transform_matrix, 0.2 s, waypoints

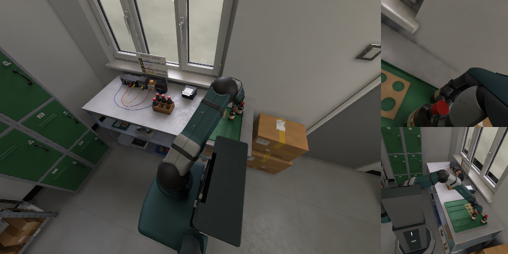R -139 -666 883, 0 0 -100, -31 -95 0, 20, tips 15 28 124, 24 63 126, 6 64 125. Base. Head -72 54. Camera -37 103 1606, 18 -55 -81, -95 -32 0
matrix: 0.950 -0.311 0.002 -0.139 -0.311 -0.950 -0.002 -0.666 0.002 0.001 -1.000 0.883; gripper: 0.020; thumb: 0.015 0.028 0.124; index: 0.024 0.063 0.126; middle: 0.006 0.064 0.125
base: 0.000 0.000 0.000
head: -1.249 0.949

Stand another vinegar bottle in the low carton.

matrix: 0.953 -0.303 0.002 -0.132 -0.303 -0.953 0.000 -0.663 0.002 -0.001 -1.000 0.921; gripper: 0.006; thumb: 0.017 0.048 0.118; index: 0.022 0.051 0.122; middle: 0.006 0.056 0.122
